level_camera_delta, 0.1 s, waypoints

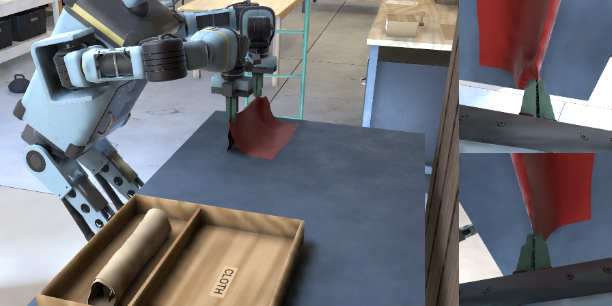R 14 595 1610, 1 100 0, 94 0 -34, 2. L 97 595 1841, 1 100 0, -94 1 33, 1. Base. Camera 1497, 0 40 92, 100 -1 0

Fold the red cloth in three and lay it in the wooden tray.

R530430470500500500498 L520430470500501501501 B500500500
